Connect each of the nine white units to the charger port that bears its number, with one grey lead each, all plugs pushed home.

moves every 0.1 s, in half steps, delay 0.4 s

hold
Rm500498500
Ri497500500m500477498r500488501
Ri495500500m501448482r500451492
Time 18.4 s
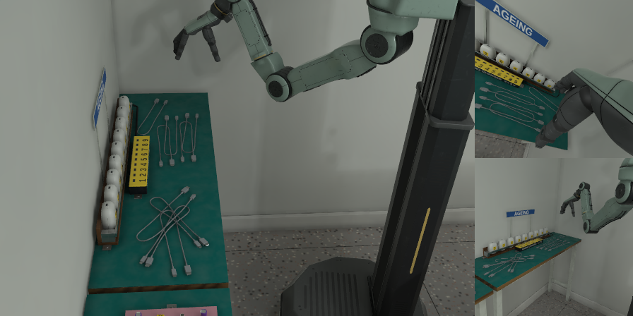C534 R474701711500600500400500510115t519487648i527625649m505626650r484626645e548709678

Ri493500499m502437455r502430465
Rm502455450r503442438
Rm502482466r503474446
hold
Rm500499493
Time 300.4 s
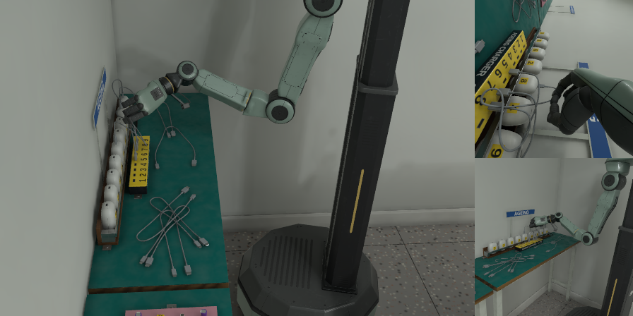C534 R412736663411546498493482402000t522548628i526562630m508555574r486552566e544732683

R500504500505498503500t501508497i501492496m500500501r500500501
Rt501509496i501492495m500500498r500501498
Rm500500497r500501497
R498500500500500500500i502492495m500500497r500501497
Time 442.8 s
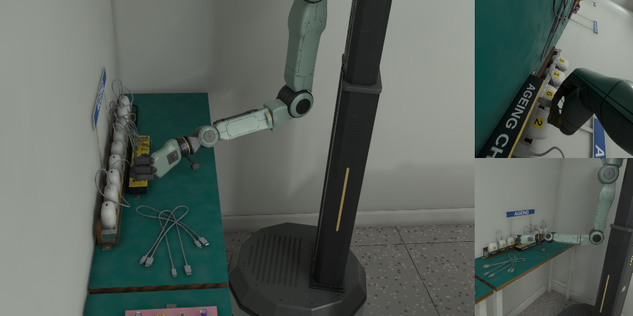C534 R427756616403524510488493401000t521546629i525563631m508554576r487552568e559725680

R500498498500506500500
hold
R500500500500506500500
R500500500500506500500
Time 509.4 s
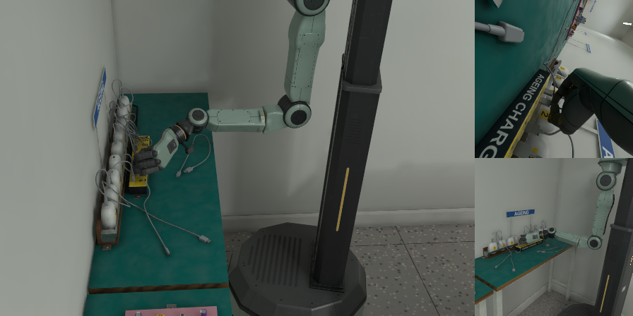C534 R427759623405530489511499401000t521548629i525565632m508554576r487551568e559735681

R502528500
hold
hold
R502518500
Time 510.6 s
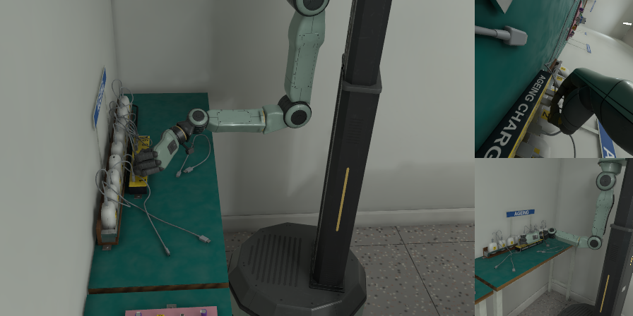C534 R427759623406531489511499401000t522547628i525565631m508552583r487549574e559735681

hold
hold
R512494498
R525486495
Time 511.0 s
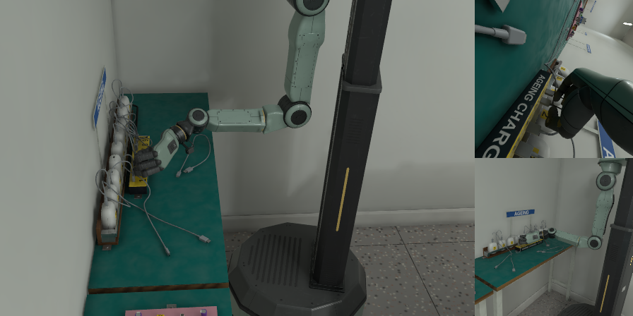C534 R427759623406531489511499401004t522539629i524574630m508552589r487548580e559735681

R538484481
R540482468497504496500
R535488461492508489500
R527490460490510483500
R523494461489512481500
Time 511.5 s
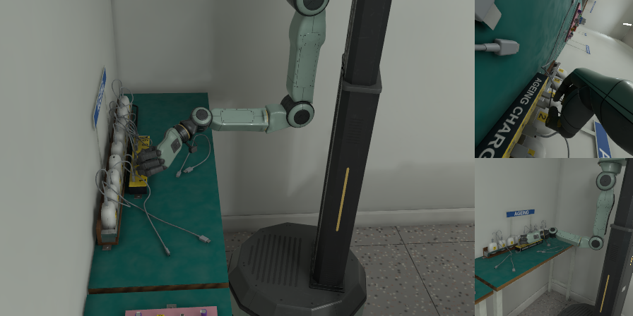C534 R432756621406531489511499401004t522539629i524574630m508552589r487548580e563735682

R519496461487514482500
R519496461487514480500
R517496461487512478500
R515498460485514478500
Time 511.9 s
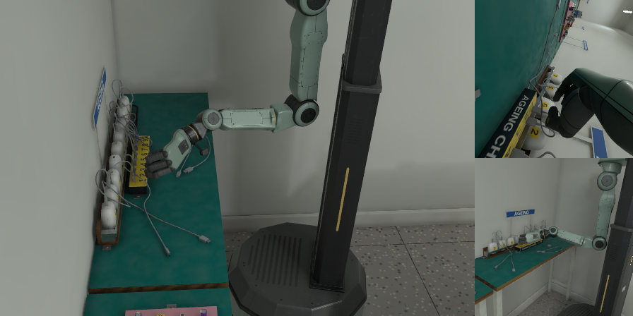C534 R439754612410543495501491400004t522539629i524574630m508552589r487548580e565735683

R514500456485516478500
R516502453484516474500
R516500451482518472500
R517502445482522470500
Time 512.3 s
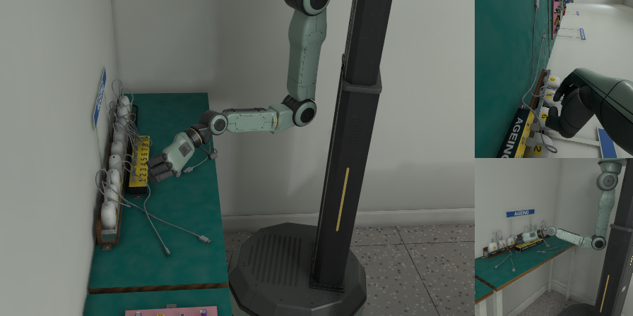C534 R443754603417556500488481403004t522539629i524574630m508552589r487548580e562735682

R518504439479524466500
R517506433477524463500
R515508431474526459500
R515508431474528457500
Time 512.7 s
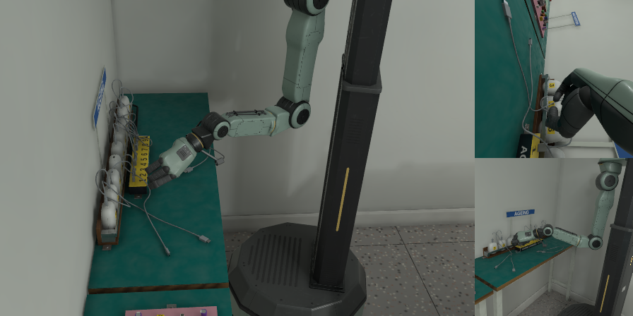C534 R447755593430571503471474408004t522539629i524574630m508552589r487548580e556735678

R515512433474526459500
R513514436474526459500
R512514436474528459500
R510516438474528459500
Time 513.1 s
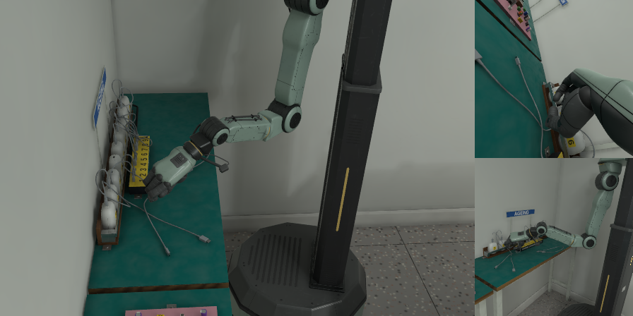C534 R451758578455589500445471422004t522539629i524574630m508552589r487548580e547734667

R510518442474528459500
R511522448474528459500
R510524452475526461500
R505522465480522468500
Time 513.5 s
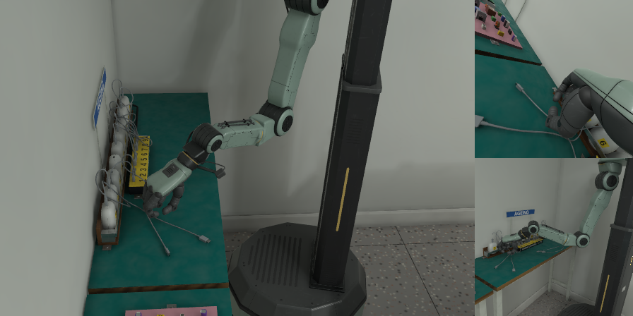C534 R456762561487598486419481444004t522539629i524574630m508552589r487548580e539730656

R504518481487514480500
R501510492490508487500
R502506498495504493500
R502502500498502498500
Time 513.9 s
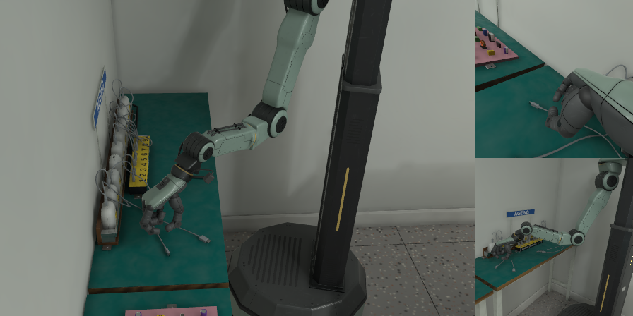C534 R458767552508596471408496461004t522539629i524574630m508552589r487548580e534727650

hold
R500500500500500500500
hold
hold
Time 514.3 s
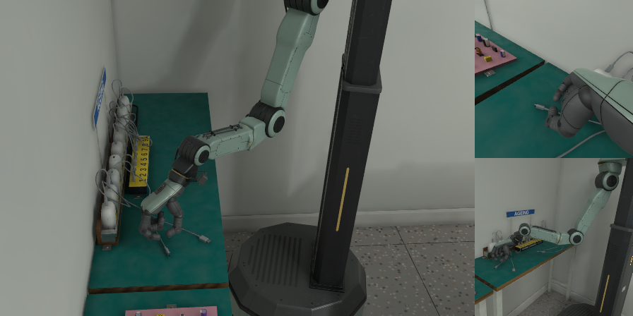C534 R459769550512593467406500465004t522539629i524574630m508552589r487548580e533727650

R500502500
R499508496500490500500
R501514492500482500500
R501524492500486500500
R501530494500492500500
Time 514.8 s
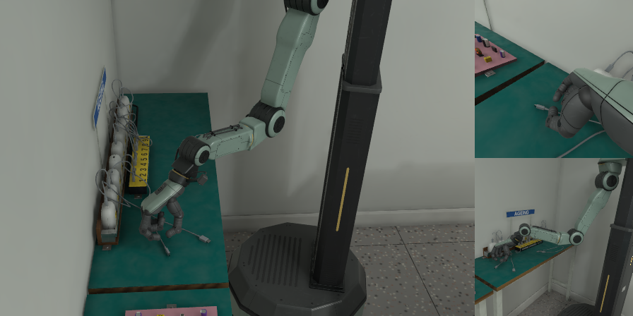C534 R459769550512593467406500465004t522539629i524574630m508552589r487548580e533727650

R501524494
R501516496
hold
hold
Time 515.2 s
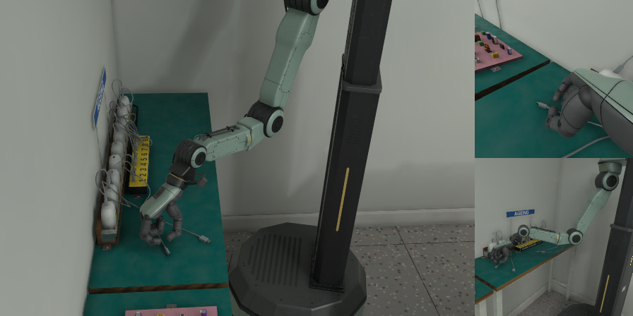C534 R459774548516594468410500456004t522539629i524574630m508552589r487548580e532726649

R500500500
Rt500504500i500497500
Rt500505500i500496500
Ri500496500
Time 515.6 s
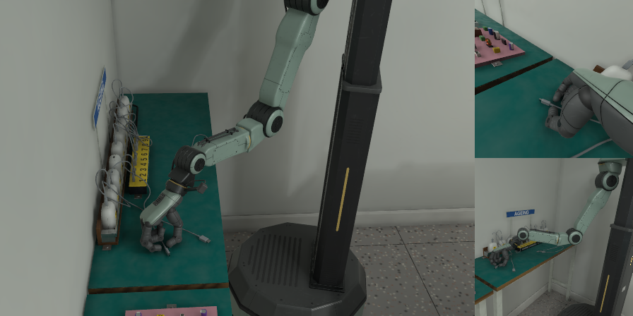C534 R460776548516593468411500455004t522539629i524574630m508552589r487548580e532726649

Rt500503500i501496500
Rt500503500i501496500
Rt500503500i501496500
Rt500503500i500496500
Rt500504500i500496500
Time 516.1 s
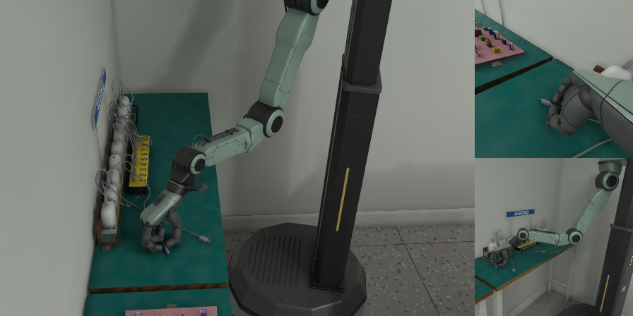C534 R460776548516593468410500455000t522544629i524569630m508552589r487548580e532726649

R502500502495500507500t500500499i500499499
R505502503489500520500t501503498i501496498m500500499r500500498
R509502505489500522500t501504498m500500496r500500496
R511502505
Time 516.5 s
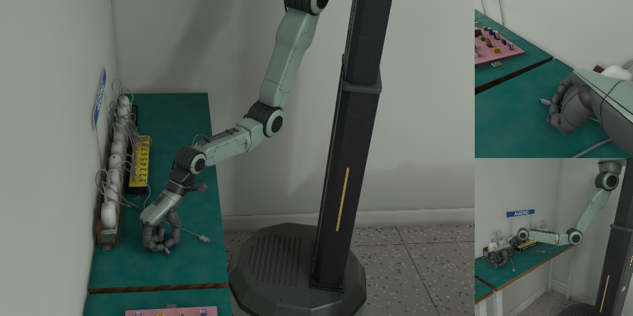C534 R460776548516593468410500455000t522547629i525566631m508552589r487548580e532726649

R508504503501500496500m500500496r500500496
R504506501509500481500t500504498i500496498m500500496
R502506500511500478500i500495498m500500496r500501497
R502504500506500487500
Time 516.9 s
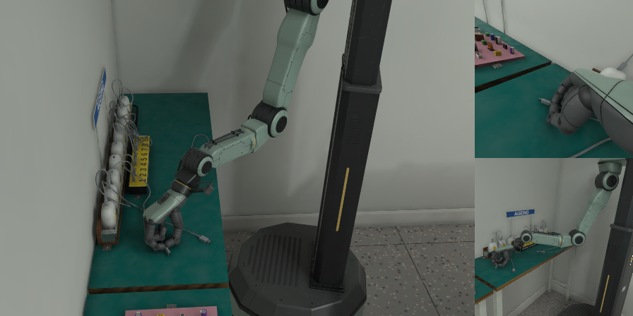C534 R461776548505592462411487456000t523548629i525565631m508552586r487548576e537729654

Rt500505497i501494497m500500496r500501497
hold
Rm500500497r500501497
Rm500501498r500501497
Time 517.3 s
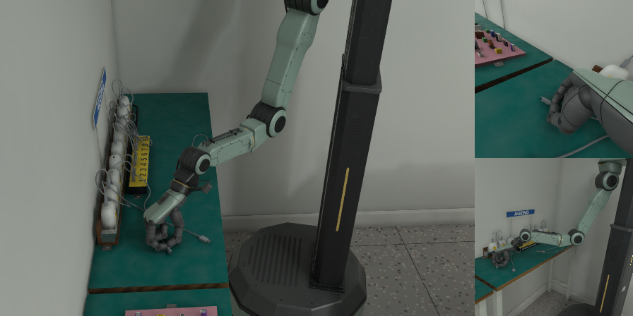C534 R461776549515593467410499456000t523548628i525565631m508552582r487549573e533727650

hold
R502500502t501508496i502492496m500501498r500501499
R500496502r500501499
R499488504
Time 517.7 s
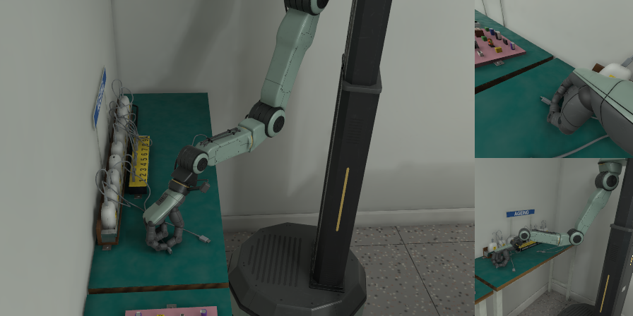C534 R461776549516593467410500456000t523548628i525565631m508553578r487550570e533727650

R497480506t500505498i500495498
R495478509t500504498i500496498
R495478509m500500501
R497482506r500500501
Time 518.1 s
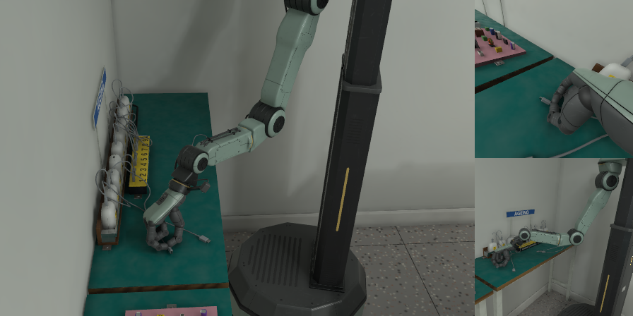C534 R462776549516593468410500455000t523548629i526565631m508554576r487551568e533727650

R498488502
R498494500
R498496500
hold
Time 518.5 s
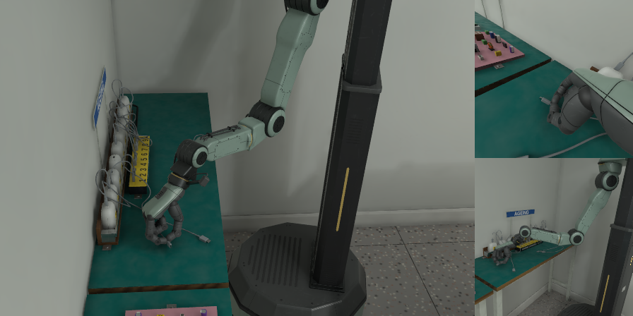C534 R461771551516593467410500456000t522548629i525565631m508554576r487552568e533727651

hold
hold
R500480502505498507500
R495456509510494517500
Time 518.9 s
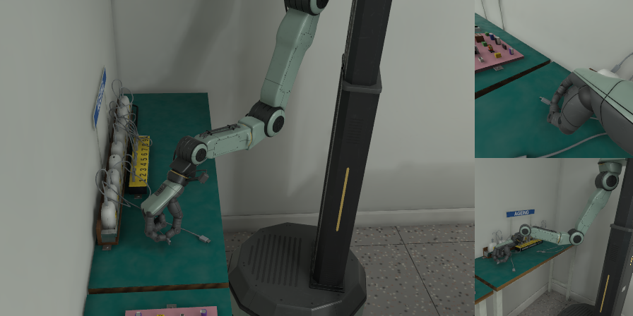C534 R460770551516593468410500456000t522548629i525565631m508554577r487552568e533727651

R485430524518488528500i501495497
R475416540523482537500
R467416553526482541500t501506497
R460428564528482543500i501494496m500500499r500500499
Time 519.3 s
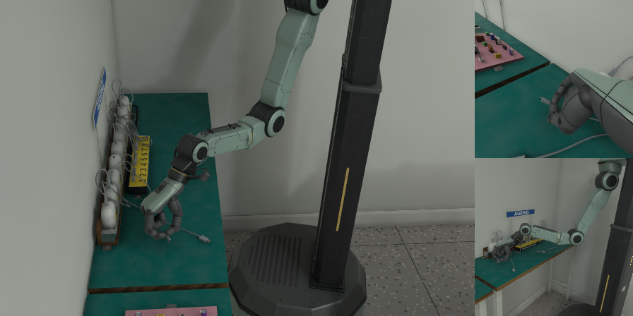C534 R460765552511595471412496454000t522548629i525565631m508554577r487552568e534727651

R457438568528482543500t501507496i501493496
R455444571528482543500t501508495i501492495
R453450573528480543500t501509495i501491495
R454456577528482543500
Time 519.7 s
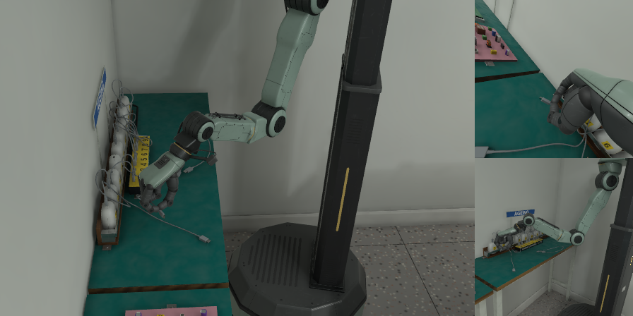C534 R452747564483598490422480440000t522548629i526565631m508554576r487552568e535728652

R454462577528482545500
R452468577528482545500
R452474577528482543500
R454480577528482543500
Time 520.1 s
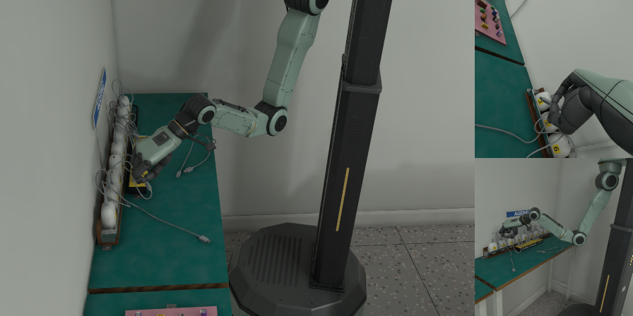C534 R440736581453588505440472425000t522548629i525564631m508554576r487552567e537730658

R455488573526482543500t501508496i501492496
R459494568524484541500
R462500562523486537500i502492495
R467506555521486534500t501507496i501494496
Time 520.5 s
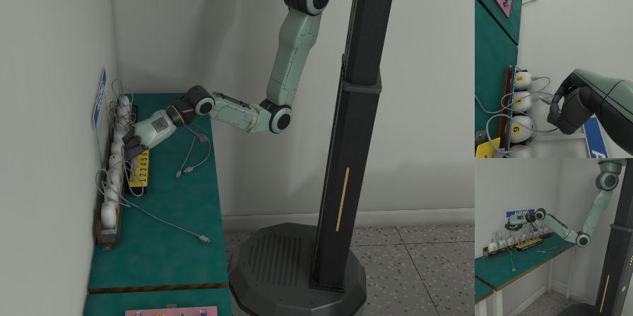C534 R427728601422562512465474410000t522548629i525564631m508554576r487552567e542733667

R472512546518486530500t501505498i501496498
R477512539518490526500
R481518535515492522500m500500501
R484520528513492520500r500500501
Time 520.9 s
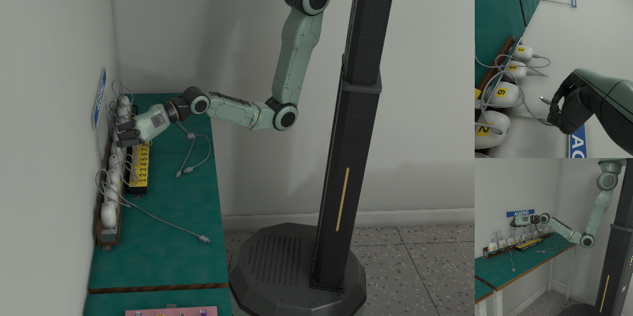C534 R418727614407536510482482403000t522548629i525564631m508554576r487552567e547734674

R487522522513492518500
R488526518510492517500
R492530515510494515500
R495532511510494515500
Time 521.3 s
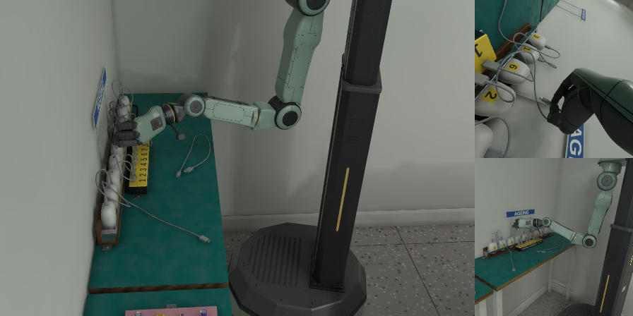C534 R414730620403521507490489401000t522548629i525564631m508554576r487552568e550735677

R497526506508496511500
R499518504503498506500
R500510502503498504500
R500506500
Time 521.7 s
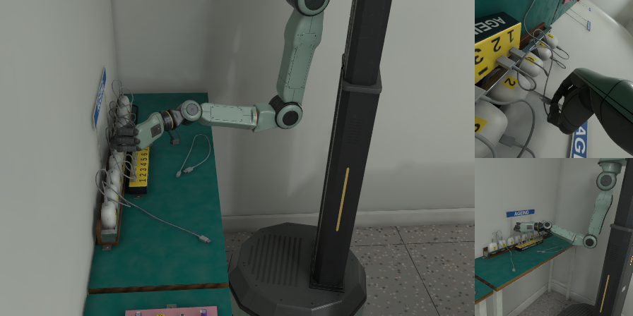C534 R412736624400509503496496400000t522548629i525564631m508554577r487552568e551735678

hold
hold
hold
hold
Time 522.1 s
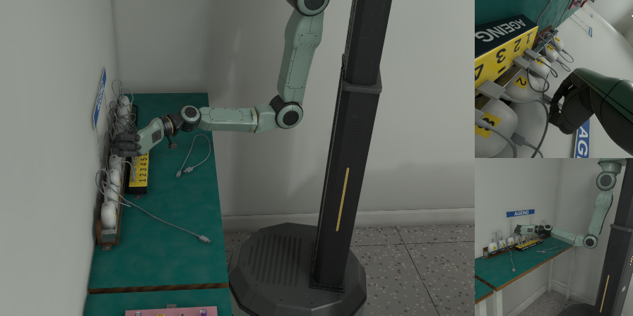C534 R412738624400505502498498400000t522548629i525564631m508554577r487552568e551735678

hold
R500492500498500498500
R502484500497502496500
R506476497495504491500
R509470495492506487500
R511470492490506485500
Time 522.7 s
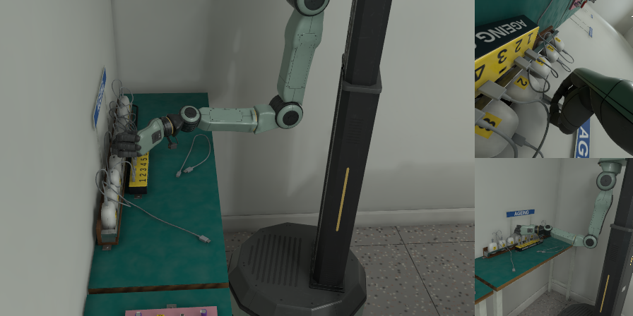C534 R412737624400506502498497400000t522548629i525564631m508554577r487552568e551735678

R515472492490508483500
R521478489487508482500
R526482486485508480500
R532488486485510478500
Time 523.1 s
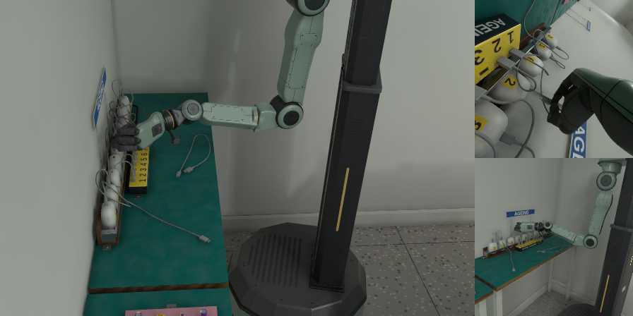C534 R414732623401515505493492401000t522548629i525564631m508554577r487552568e552735678

R536492483484512474500
R544496480482514470500
R551502477479516466500
R559510474477516463500i501495497
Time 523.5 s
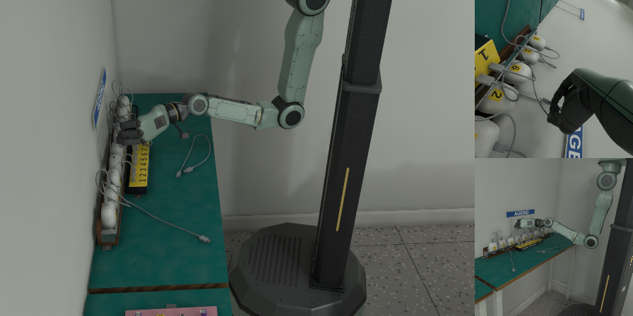C534 R421729620406533510483483403000t522548629i525564631m508554577r487552568e553735678

R565516471475518461500
R570522468472520457500t501506497i501494497
R572530468470520456500t501507496i501493496r500500499
R574536466470520454500t501508496m500500499
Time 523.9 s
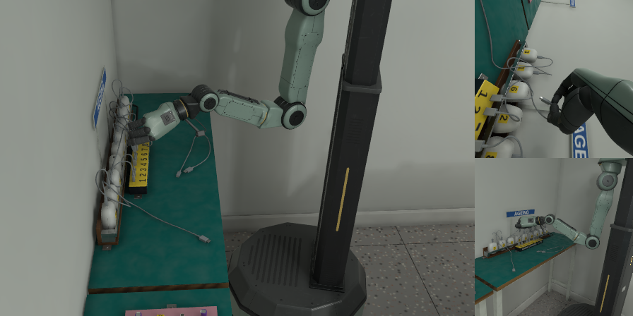C534 R431730615418555513469475408000t522548629i525564631m508554577r487552568e554735678

R576540465471520453500t501509495i501491495
R576546467471520453500
R574552468471520453500t501510495
R573554470471518453500
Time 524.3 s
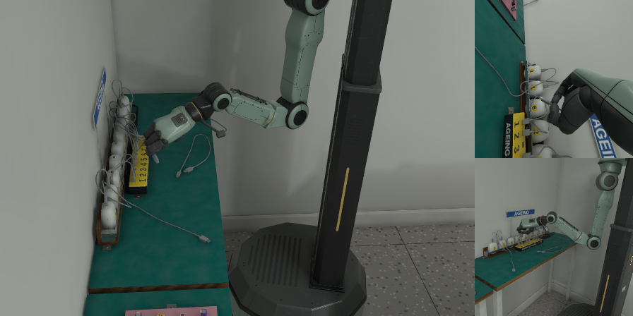C534 R449738608443581509446470421000t522548629i525564631m508554576r487552568e556735678

R571558470470520454500i502491494
R567560473470520454500
R559564476471520453500
R550564481472518457500
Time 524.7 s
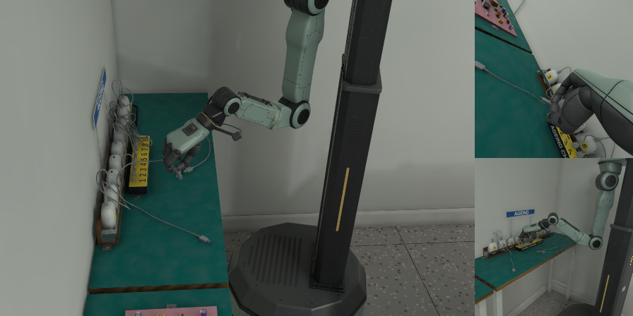C534 R469752600479598493423479439000t522548629i525564632m508554576r487552567e558735680

R531550490477514467500
R514536496485510478500
R505530493492504489500
R505530489t501507496i501493496
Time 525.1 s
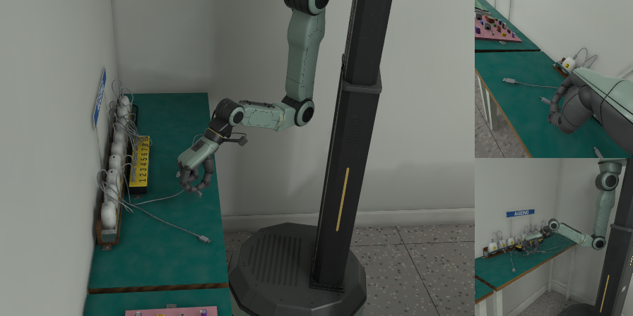C534 R482764594507597475412494453000t522548629i525564631m508554576r487552567e563735684

R505526489t501505497i501495497
R505522491
R503514495m500500501
R502506498t501505497r500500501
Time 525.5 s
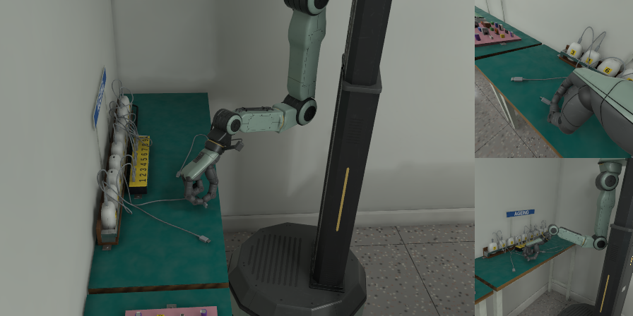C534 R485772592516593468410501457000t522548629i525564631m508554576r487552567e564735685

Rt500501498i500499498m500499504r500499504
Rt500495499i499505499m500498509r500497508
R500500500t500492500i499508500m500499507r500499508
Ri499508500r500499507
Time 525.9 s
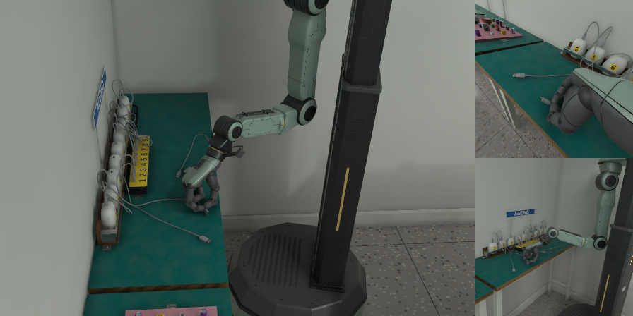C534 R486775591516593468410500457000t522548629i525564631m508554577r487551568e564735685

Rm500500503r500499505
Rt500498500
Rm499500505
R498498502m499500503
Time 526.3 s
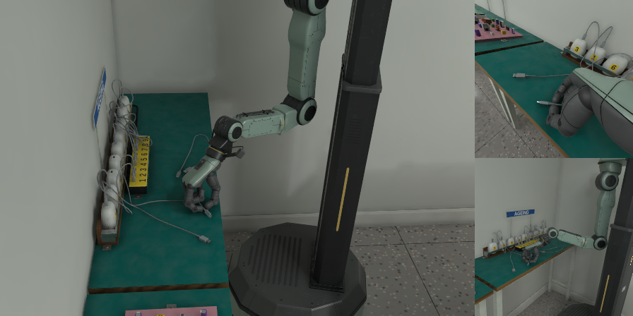C534 R485775591515593468410500457002t522541629i524573631m508552584r487549578e564735685

R497486506m500501502
R495474509
R497474508
R497478508
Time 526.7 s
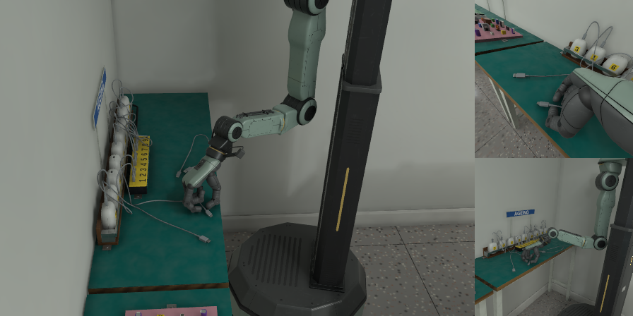C534 R485775591515593468410500457004t522539629i524574630m508552589r487548580e564735685

R497484506
R496492503
hold
R500498500
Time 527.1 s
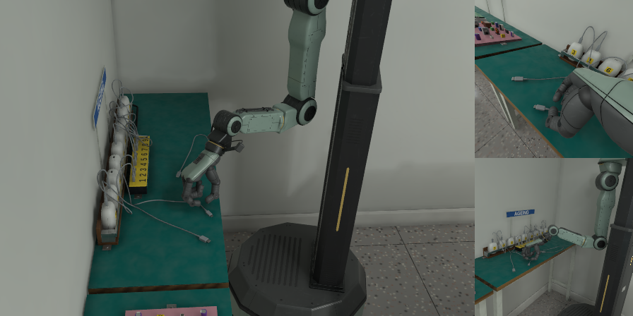C534 R485770593515593468410500457005t522539629i524574630m508553589r487548580e564735685

hold
hold
hold
R502502498502490498500
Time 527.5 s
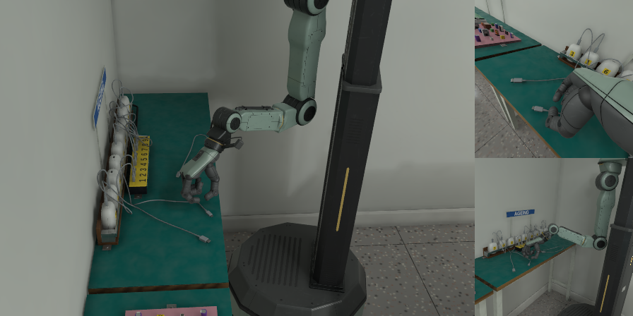C534 R484769593515593468410500457005t522539629i524574630m508553589r487548580e563735684

R503506494503480495500
R501512490503474494500
R499518492503472494500
R501522494501482496500
R505528495
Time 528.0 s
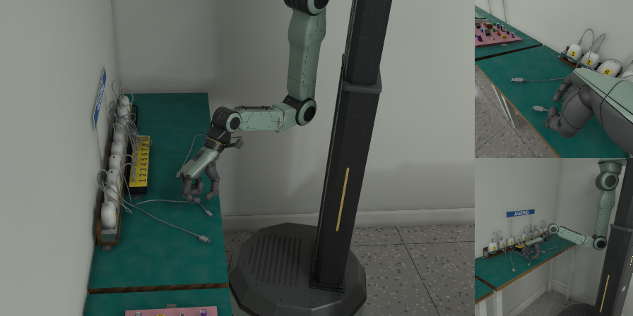C534 R485769592519594470413502451005t522539629i524574630m508553589r487548580e562735683

R505524495
R504516497
hold
hold
